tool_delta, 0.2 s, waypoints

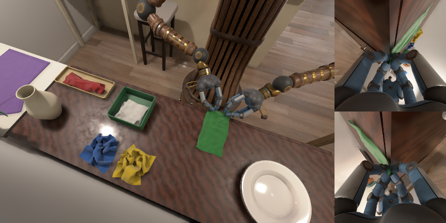R 265 731 409, 29 52 -80, 82 30 49, 9, tips 0 -15 175, 14 0 175, -1 13 175, -12 0 174. L 332 731 384, -83 47 -30, 20 -25 -95, 7, tips 0 14 176, 13 0 176, -1 -13 175, -11 1 175. Base. Camera 745, 2 88 47, 100 -2 0

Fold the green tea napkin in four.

R493494499496504503491t500502499i496500498m501496498r501500500 L493506499503504496493t500496498i494500497m500505497r503500499
